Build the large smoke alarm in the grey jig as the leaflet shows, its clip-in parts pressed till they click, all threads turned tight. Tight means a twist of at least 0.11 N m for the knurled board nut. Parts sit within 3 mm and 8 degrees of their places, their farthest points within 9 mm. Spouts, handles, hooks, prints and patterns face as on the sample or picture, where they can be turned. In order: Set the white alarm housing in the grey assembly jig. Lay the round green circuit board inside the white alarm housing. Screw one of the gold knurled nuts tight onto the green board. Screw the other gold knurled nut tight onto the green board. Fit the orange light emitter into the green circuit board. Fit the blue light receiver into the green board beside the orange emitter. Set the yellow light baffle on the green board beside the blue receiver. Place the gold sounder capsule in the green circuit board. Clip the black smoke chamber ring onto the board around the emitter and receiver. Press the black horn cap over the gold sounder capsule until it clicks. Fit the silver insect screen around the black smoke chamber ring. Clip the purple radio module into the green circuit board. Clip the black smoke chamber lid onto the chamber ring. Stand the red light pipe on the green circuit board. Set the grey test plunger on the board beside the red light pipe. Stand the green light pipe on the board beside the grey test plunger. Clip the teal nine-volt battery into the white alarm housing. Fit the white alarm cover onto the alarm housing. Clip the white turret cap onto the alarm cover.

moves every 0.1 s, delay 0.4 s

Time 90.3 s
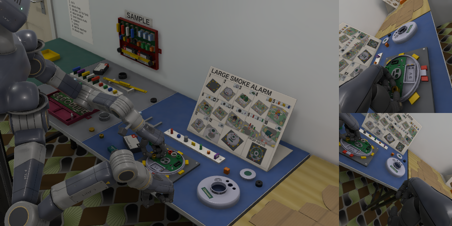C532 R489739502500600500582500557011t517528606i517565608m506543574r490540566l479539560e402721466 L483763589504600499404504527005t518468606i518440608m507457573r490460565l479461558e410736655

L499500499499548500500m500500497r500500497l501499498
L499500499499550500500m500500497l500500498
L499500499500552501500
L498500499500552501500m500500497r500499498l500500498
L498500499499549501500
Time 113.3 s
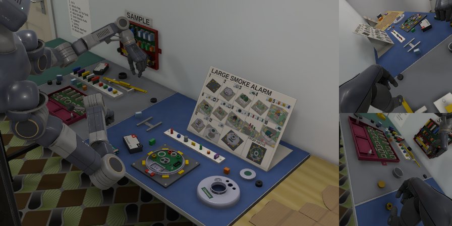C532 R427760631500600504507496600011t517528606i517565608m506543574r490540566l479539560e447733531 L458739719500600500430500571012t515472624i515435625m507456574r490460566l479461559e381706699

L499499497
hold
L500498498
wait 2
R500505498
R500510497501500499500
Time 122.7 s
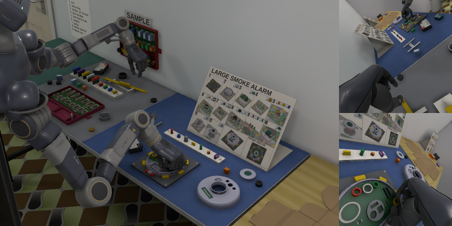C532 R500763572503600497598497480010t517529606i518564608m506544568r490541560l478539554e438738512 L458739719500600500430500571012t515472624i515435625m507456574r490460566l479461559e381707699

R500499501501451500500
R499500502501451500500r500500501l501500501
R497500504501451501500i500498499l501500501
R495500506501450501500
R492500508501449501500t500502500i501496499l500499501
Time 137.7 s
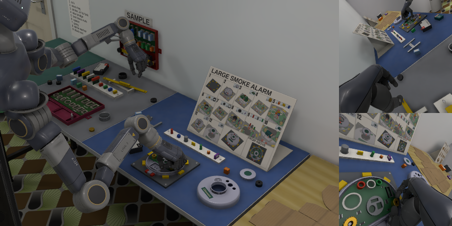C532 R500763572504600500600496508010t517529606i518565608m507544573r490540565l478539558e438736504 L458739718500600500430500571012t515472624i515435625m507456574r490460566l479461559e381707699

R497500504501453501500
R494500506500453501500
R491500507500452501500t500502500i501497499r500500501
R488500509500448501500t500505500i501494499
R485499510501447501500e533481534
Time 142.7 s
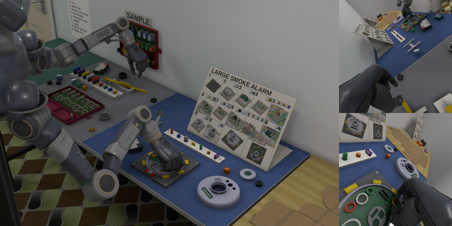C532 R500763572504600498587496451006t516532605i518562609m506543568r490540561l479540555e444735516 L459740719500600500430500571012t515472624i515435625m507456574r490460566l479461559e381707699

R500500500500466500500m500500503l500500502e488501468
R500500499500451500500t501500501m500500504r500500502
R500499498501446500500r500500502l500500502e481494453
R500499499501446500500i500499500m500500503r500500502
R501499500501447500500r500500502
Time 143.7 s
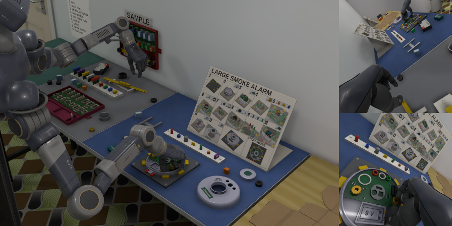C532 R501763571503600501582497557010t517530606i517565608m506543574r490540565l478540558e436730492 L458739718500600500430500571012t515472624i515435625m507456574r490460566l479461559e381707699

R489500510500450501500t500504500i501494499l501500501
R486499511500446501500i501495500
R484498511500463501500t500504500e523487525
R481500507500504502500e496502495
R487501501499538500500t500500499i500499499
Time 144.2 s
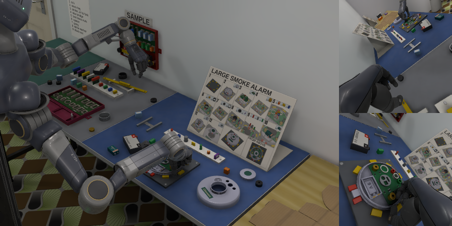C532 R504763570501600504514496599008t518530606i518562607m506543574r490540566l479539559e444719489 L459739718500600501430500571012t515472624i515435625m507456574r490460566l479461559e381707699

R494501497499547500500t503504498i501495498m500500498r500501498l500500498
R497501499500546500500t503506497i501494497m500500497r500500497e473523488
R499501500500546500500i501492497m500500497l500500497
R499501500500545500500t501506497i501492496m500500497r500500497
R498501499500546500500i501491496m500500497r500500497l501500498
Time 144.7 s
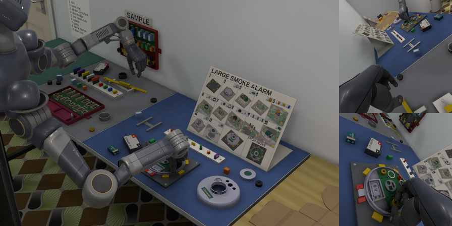C532 R501763573501600504511496599006t516531607i518560608m506543574r490540566l479539560e447717492 L458739719501600500430500571012t515472624i515435625m507456574r490460566l479461559e380707699

R498501499500549499500t502507496m500500497l501501498
R498501499500553499500m500500497r500500497l501501498
R498501499500555500500m500500497l500500498
R498501499500556500500t501504498i501494497m500500499r500500499l500500499e516510546
R498501499499557500500t500501500i500499500m500500501r500500501l500500501
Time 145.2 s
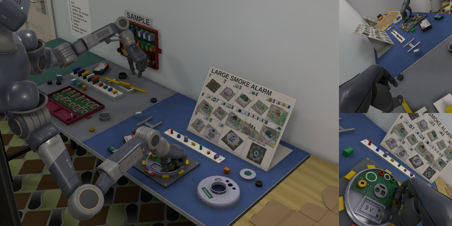C532 R501763572503600502581496559004t516532606i518560608m506543569r490540561l479539556e437728490 L458739718500600500430500571012t515472624i515435625m507456574r490460566l479461559e381707699

R498500499499540499500t499499500i500501500m500500502
R499500499500498499500t500497501i500503500e499500497
R500500498500462500500t500495500i500503500e486500465
R500500497500448500500
R500499498500446499500t500499500i499503500m500500502r500500501l500499501e486490458
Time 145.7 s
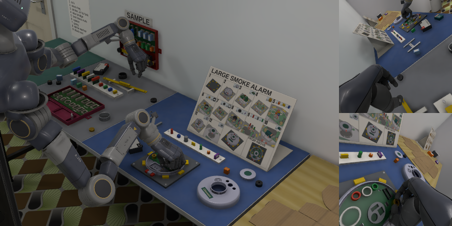C532 R500763572504600499594496466005t517533607i518560609m506543567r490540560l479540555e441736511 L459739718500600500430500571012t515472624i515435625m507456574r490460566l479461559e381707699

R500498500500448499500m500500504r500500502l500500502
R500499501501450500500i500501499r500500503l500500502
R499500502501451501500l500500502
R497500504501453501500r500500502
R495500506500453500500
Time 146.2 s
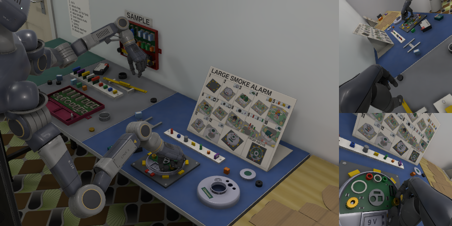C532 R501763572504600501593496538011t517528607i517565608m506543569r490540561l479540556e436734498 L458739718500600500430500571012t515472624i515435625m507456574r490460566l479461559e381707699

R492499507500452500500t495498500
R489500509500450501500t498502501i501495500m500500502r500500502l501499502
R486500511500446502500t500504500
R484499511500459502500i500497501
R482500508499499502500t500501500i500501501e499501500
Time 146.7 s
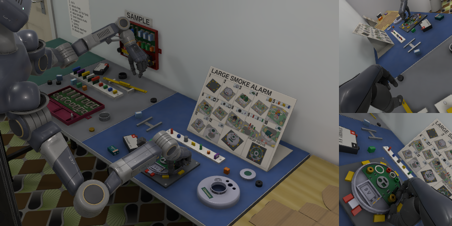C532 R504763570503600503532496595009t518531606i517565608m506543572r490540564l478540558e441722488 L459739718500600501430500571012t515472624i515435625m507456574r490460566l479461559e381707699

R482501504499534501500t501501499i500500499r500500499l500501499e477513475
R492500497499548499500t502504498i501496498m500500497r500500498l500500498e469519474
R496501499500548500500t503506497i501494498r500500497l500500497e470526488
R498502501501547501500t502506497i501493497m500500497r500500497l500500497e475525497
R498501500500547500500i501492496m500500497r500500497
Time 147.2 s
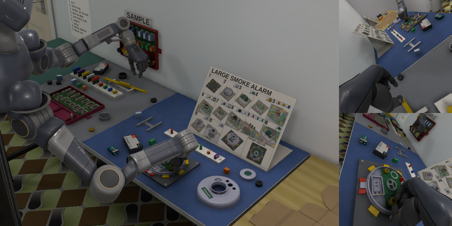C532 R502763573500600504491496600004t516532607i518559608m507543574r491540566l479539560e451716496 L459740719500600500430500571012t515472624i515435625m507456574r490460566l479461559e380707699

R498501500499548500500t501507496m500500497r500500497l501501498
R498501499500549500500i501491496m500500497r500500497l501501498
R498501499500552499500t502508496i502491496m500500497l500501498
R498501499499555500500t502509496m500500497r499501497l500500498
R498501499499556500500t501505498i501495498m500500499r500500499l500500499e518507545
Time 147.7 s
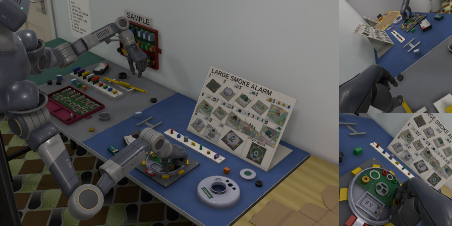C532 R501763572503600503571496570004t517532607i518560608m507544570r491540562l479539556e437727489 L458739718500600500430500571012t515472624i515435625m507456574r490460566l479461559e381707699

R498501500499556500500t500501500i500499500m500500502r500500501l500500501
R498500500499546499500t500498500i499501500
R497500499500525499500t500497500i499503500
Rt500496501i499503500
Rt500497500l501500500
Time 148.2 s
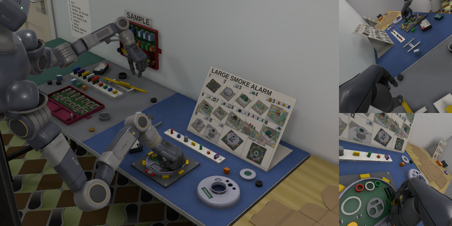C532 R500763572504600499598496481004t517532607i519560608m507544566r490540559l479540553e438736507 L458739718500600500430500571012t515472624i515435625m507456574r490460566l479461559e381707699

Rt500499500
Ri500502499m500500502r500500502l500500502
R500499499499498500500m500500504r500501503
R501499499500480500500t501501500m500500505r499501503e496500481
R501500499500458500500r499500503l500500502
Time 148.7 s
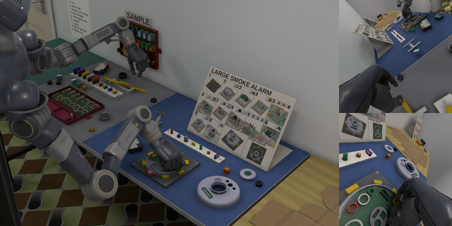C532 R500763572504600498587496451010t517528607i518563608m507544568r491540560l479540555e442736518 L458739718500600500430500571012t515472624i515435625m507456574r490460566l479461559e381707699

R500500498500448500500e480500454
R499499499501446500500r500500502
R500498499501446500500r500500502l500500501e490486460
R500499500501448500500
R500499501501451500500i500499500
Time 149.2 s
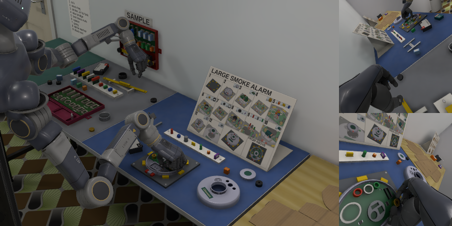C532 R500763572504600499599496490010t517529607i518565607m507543573r490540564l478540557e440737510 L459739718500600500430500571012t515472624i515435625m507456574r490460566l479461559e381707699

R498499503501453500500l501499501
R495499505501453500500i500498500
R493500506500452500500
R490500509500449501500t498502500i501495499
R487499510500446501500t499504500i501494500
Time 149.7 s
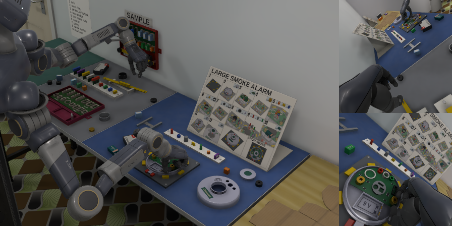C532 R502763571503600502566496575011t518530607i517566608m507544574r490540566l478540559e436728490 L459739718500600500430500571012t515472624i515435625m507456574r490460566l479461559e381707699

R485498511500450501500
R482500509500486502500e508496509
R484501504499528501500t500498500i500501500e481512480
R493500497499546500500t502502498i500496498m500500499r500500498l500500499e471516473
R497501498500547500500t503506497i501494497m500500497r500500497l500500497e474515480
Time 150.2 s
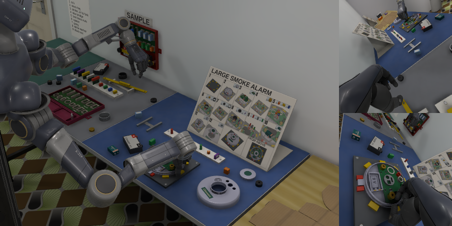C532 R505763571501600505485496599003t517533606i518558607m507544574r490540566l479539560e449718494 L460739718500600501430500571012t515472624i515435625m507456574r490460566l479461559e381707699

R500502499500546500500i501493497
R499502499500545500500t502506497i502491496m500500497r500500497
R499501499500545500500t501506497m500500497r500500497l501501498
R499501499500548500500t501507497i502490495m500500497l501501498
R498501499500550499500m500500497r500500497l501501498
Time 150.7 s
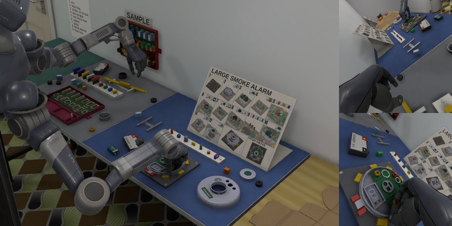C532 R500763573501600504537496593005t517532606i518560608m507544572r490540564l479539558e442721489 L458739718500600500430500571012t515472624i515435625m507456574r490460566l479461559e381707699

R498501498500553499500m500500497l500500498
R498501498500556500500t501506497i501492496e513513543
R498501498500557500500t500502499i500497499m500500501r500500501l501500500
R498501499499551499500t500499500i500501500l500500501
R498501498499515499500t500498500i500502500e506499514
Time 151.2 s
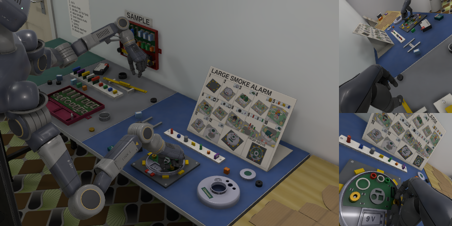C532 R500763572504600502595496531004t517533606i519560608m507544567r490540561l479540555e436731494 L458739718500600500430500571012t515472624i515435625m507456574r490460566l479461559e381707699

R499501498500473500500t500495502i500503500l500500501
R500500497500451500500t500496500i500503500e482498456
R500498498500446499500t500498500i500502500
R500498500500447499500t500501499i500502500m500500501r500500501e491484460
R500499501501449500500t500501500m500500503r500500502l500500502
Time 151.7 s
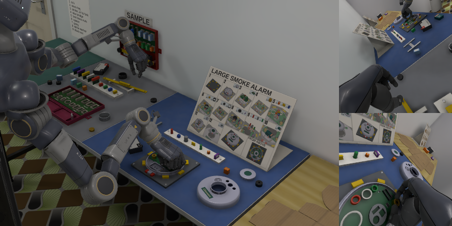C532 R500763572504600498596496472007t517531606i518562609m507544568r490540561l478540555e443735512 L459740719500600500430500571012t515472624i515435625m507456574r490460566l479461559e381707699

R500500501501452501500
R498500503501454501500
R496500505500454500500
R494500507500454500500i501500499
R491500509500452501500t500502500i500497499m499500504r500500503l501499503
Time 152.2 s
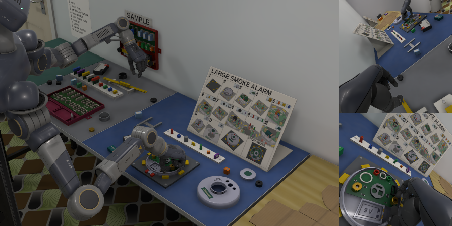C532 R501763571503600502578496563011t517529606i518565608m507544570r490540562l478540556e436729490 L459739718500600500430500571012t515472624i515435625m507456574r490460566l479461559e381707699

R488500510500448502500t501505500i501494500
R485498511500447502500t500505500
R483499510500478502500t500503500m500500501e513494516
R484501506499521501500t500502500e485509484
R492500497499545500500t501499499i500498499e472515471
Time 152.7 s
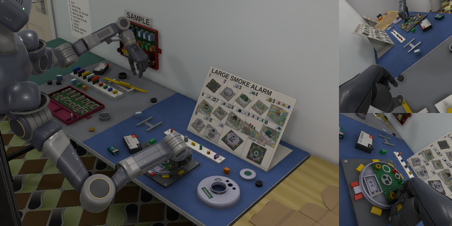C532 R505763570502600504506496600008t517530606i518562607m506543573r490540565l479539558e445718489 L459739718500600501430500571012t515472624i515435625m507456574r490460566l479461559e381707699

R495501498500547500500t503504497i501495497m500500498r500500498l500500498e470523482
R498502500500546500500t503507496i502490495m500500497r500500497l500500497e474525492
R499501500500545500500t501508496i502489494m500500497l501500497
R499500499500545500500m500500497r500500497l501500497
R499501499500547500500i501490495m500500497r500500497
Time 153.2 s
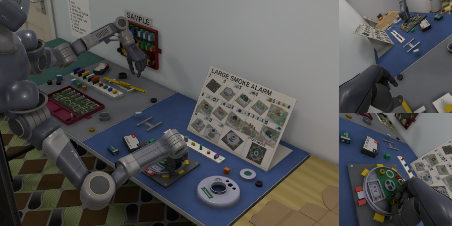C532 R500763572501600504518496598005t517532607i518561609m506543574r490540566l479539560e446717490 L458739718501600500430500571012t515472624i515435625m507456574r490460566l479461559e380707699

R499501499500550499500m500500497l500500498
R498501498500553499500m500500497r500500497l500500498
R498501498500556500500t502506497i502491496e511514543
R498501498499557500500t501503499i501496498m500500499r500500499
R498500498499556500500t499500500i500500499m500500502r500500502l500500501
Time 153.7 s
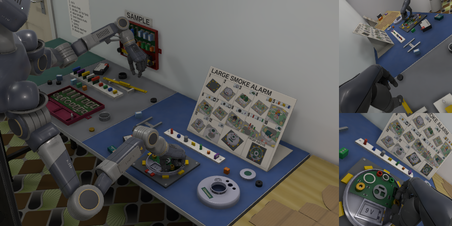C532 R500763572503600502585496552004t517533606i518560608m506544569r490540561l479539555e436729490 L458739718500600500430500571012t515472624i515435625m507456574r490460566l479461559e381707699

R497500499500540500500t499498500i499502500r500500502e517497538
R498500499499518499500t499496500i499503500
Rt500496501i500503500
Rt500497500i500502500
R499499499500499500500t501500500i500502500m500500502r500500502l500500502
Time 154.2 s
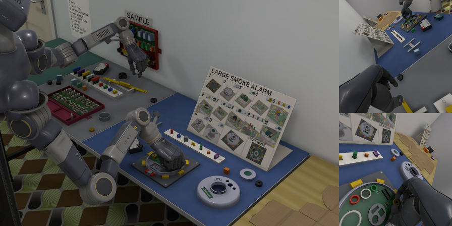C532 R500763572504600499591496458005t517533606i518561608m506543568r491539560l479539554e442736513 L459739719500600500430500571012t515472624i515435625m507456574r490460566l479461559e381707699

R500500499500484501500m500500503r500500503
R500500499500462501500m500500504r500501504
R500500498501449500500i500500499r500500502l500500502e479501454
R500499498501445500500m500500502r499500502
R500499499501446500500l500500502e489486458
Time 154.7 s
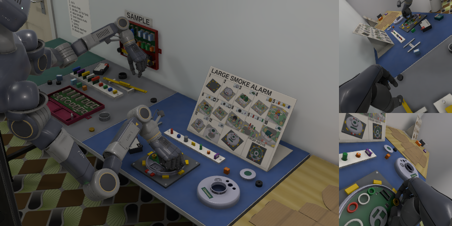C532 R500763572504600497589495454011t517529606i518565608m506543570r491539562l479539556e444735517 L458739718500600500430500571012t515472624i515435625m507456574r490460566l479461559e381707699

R500498500501448500500
R500499500501451500500r500501500
R499499502501453500500i500499500
R496499504501455500500
R494499506500454500500i500498500
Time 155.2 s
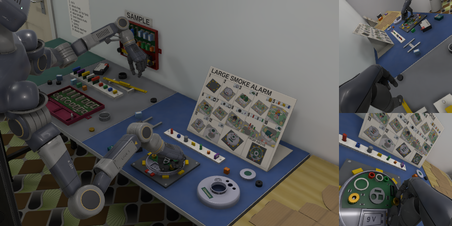C532 R500763572503600501590497544010t517529606i518565607m506543574r490540566l478539559e436733496 L458739718500600500430500571012t515472624i515435625m507456574r490460566l479461559e381707699

R492500508500453501500l501500501
R488500509500449502500t500504500i501494499
R486499510500445501500i501495500
R486498509500471501500i500500501e518490520
R485500505500514502500t500501500i500503500e490506489
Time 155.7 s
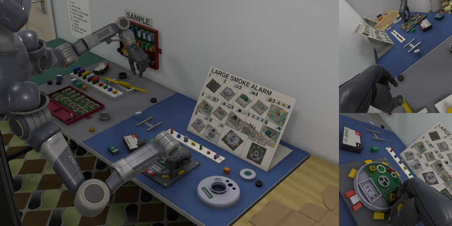C532 R504763570502600503527496596010t518530606i517565608m506543574r490540566l478539559e442721488 L459739718500600501430500571012t515472624i515435625m507456574r490460566l479461559e381707699

R485501501500541501500i500500499l500500499e472516472
R484500502500547501500t501503498i501496498m500500497r500500497l500500498e468524480
R486500504500546501500t501507497i502490496l500500497e471527492
R488502505500546501500t501507497i502489495m500500497r500500497l501500497
R490502505500545501500t499499502i500499499m500500502r500500502l500500502
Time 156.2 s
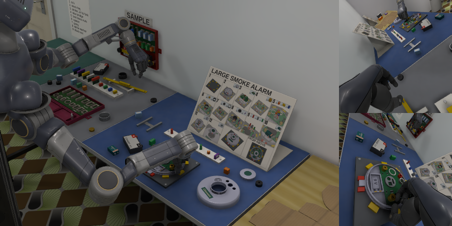C532 R504763571501600504498496600002t517534606i518558607m506543574r490540566l479539560e450716495 L459740718500600500430500571012t515472624i515435625m507456574r490460566l479461559e381707699

R491501504501547500500r500500502l500500502
R492501504501549500500t503498502i500499499
R495500503500551500500t503498502r500500501l500500501
R497500501500554500500t502501499i501496498e513512542
R498500500500556499500t500502499i500498499
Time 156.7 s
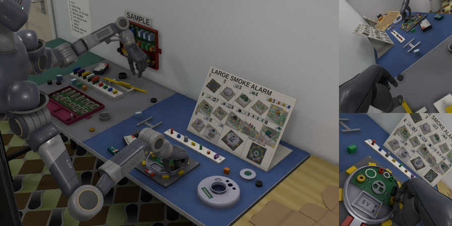C532 R502763571503600502575496566001t515536605i518560609m506543572r490540564l479539558e436727489 L458739718500600500430500571012t515472624i515435625m507456574r490460566l479461559e381707699

R498500499499555499500t499501499i500501500r500500499l500500499e523499549
R498499499499524499500t499500500i500503501
R500499499500480499500t500498500i500504501
R501500498500453500500t500497500i499504500e482500459
R500499498500446500500
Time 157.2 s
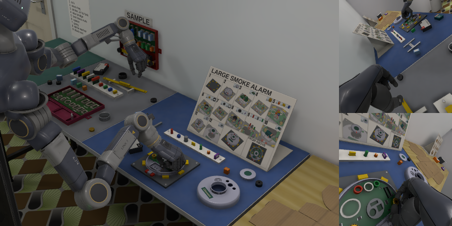C532 R500763572504600499597496475004t517533607i518561608m506543574r490540566l478539560e438737508 L458739719500600500430500571012t515472624i515435625m507456574r490460566l479461559e381707699

R500498499500446500500i500501500r500500501l500500501e489487460
R500499501501448500500i500499499
R500499501501451500500l501500501
R499500502501453500500t501499500
R497500504501453500500i501498499
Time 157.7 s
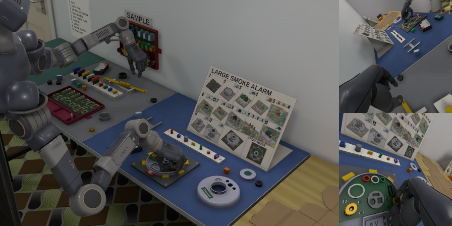C532 R500763572503600500596497526010t516530607i517567609m506543574r490540565l478539558e436736501 L458739718500600500430500571012t515472624i515435625m507456574r490460566l479461559e381707699

R494500506501452501500i501497499
R491500508500450501500t500502500i501496499m500500501
R488500510500447501500t500504500i501494500
R485499511500446501500i500495500e535479534
R482499509500478502500e514492514
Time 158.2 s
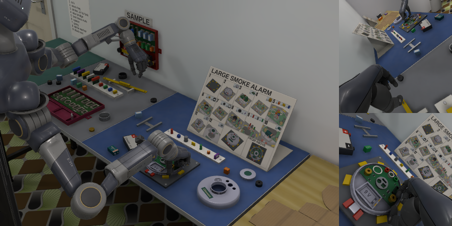C532 R503763570503600503541496591011t517530606i517567608m506543574r490540566l479539560e439724488 L459739718500600501430500571012t515472624i515435625m507456574r490460566l479461559e381707699

R485500504499522501500t500502500e484511485
R493500497499545499500t500499500e471517473
R497500497500547500500t502503498i501495498m500500499r500500499l500500499e473515478
R500501498500546500500t502507495i502491495m500500497r500500497l500500497
R501501498500545500500t501508495i502489494
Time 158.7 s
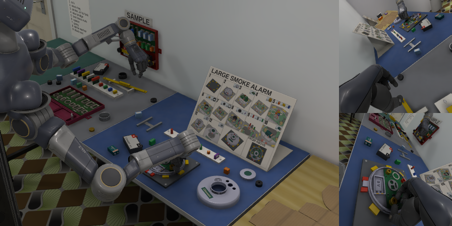C532 R502763573499600504482496598005t516532607i518560608m506543574r490540566l479539560e452716498 L459740719500600500430500571012t515472624i515435625m507456574r490460566l479461559e380707699

R499501498500545500500t501507496m500500497r500500497
R499500497500547499500m500500497r500500497l501501498
R500500496500550499500t502507497m500500497l501501498
R501500496501555500500m500500497r500500497l501501498e503521535
R502500493500559500500t502505498m500500497l500500498e512515542
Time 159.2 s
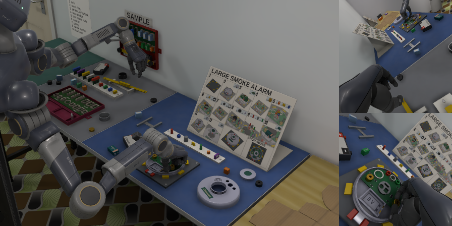C532 R500763573502600503562496578004t517533606i518560608m506543572r490540563l479539557e439724487 L458740719500600500430500571012t515472624i515435625m507456574r490460566l479461559e381707699

R502500490499559500500t500499501i501500500m500500499r500500499l500500499e518507547
R500501490499558500500t498495502i501505503m500500502r500500501l500500501e520501550
R498500491500541500500t498494502i501509504m500500502
R498501491500519500500t499493503i501511505m500500502
R498501490t501494501i501511504
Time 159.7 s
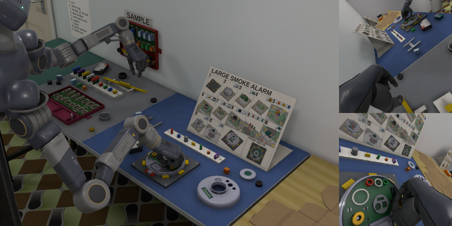C532 R500763574504600500600496496000t519539603i520553604m506543567r490540559l479540554e439734502 L458740719500600500430500571012t515472624i515435625m507456574r490460566l479461559e381707699

R499501490499503500500t501494501i500511504
Rt501494501i500513505
Rt502493502i500514505
R500502489499501500500t502493503i500516506
R502502488499486500500t503493503i500518506
